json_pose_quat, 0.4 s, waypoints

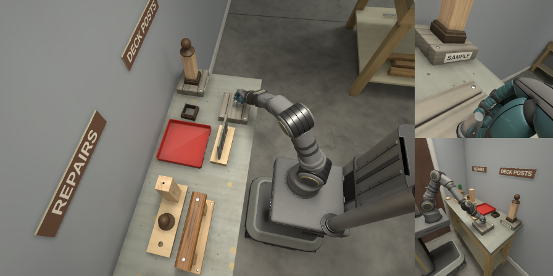R 397 -353 852, 33 7 -94, 35 -93 5, 11, tips 13 26 104, 18 52 105, 3 47 104. Base. Camera 320 360 1879, 16 -42 -89, -98 -20 -8
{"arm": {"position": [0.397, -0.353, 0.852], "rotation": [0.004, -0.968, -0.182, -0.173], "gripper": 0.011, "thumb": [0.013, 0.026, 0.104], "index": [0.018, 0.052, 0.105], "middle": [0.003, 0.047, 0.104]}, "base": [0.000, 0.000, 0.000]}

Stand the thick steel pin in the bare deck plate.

{"arm": {"position": [0.397, -0.353, 0.860], "rotation": [0.006, -0.968, -0.182, -0.175], "gripper": 0.018, "thumb": [0.013, 0.022, 0.104], "index": [0.018, 0.056, 0.106], "middle": [0.003, 0.051, 0.104]}}
